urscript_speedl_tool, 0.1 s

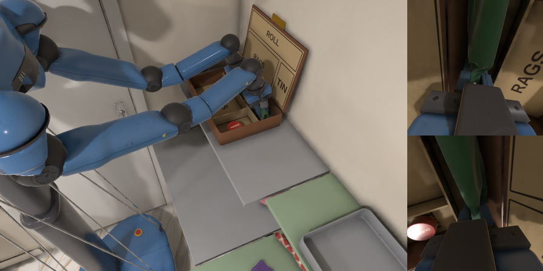R 189 782 801, 27 96 10, 89 -29 34, 23. L 129 783 962, 27 96 10, -89 29 -34, 25. Base. Camera 1196, -4 75 65, 100 5 0

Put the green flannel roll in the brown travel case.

speedl(in_tool([-0.001, -0.003, 0.024, 0.00, 0.00, 0.00]), a=5) # right
rq_move(213) # right
speedl(in_tool([0.000, 0.005, 0.030, 0.00, 0.00, 0.00]), a=5) # left
rq_move(204) # left
set_base([0.000, 0.000, 0.00])
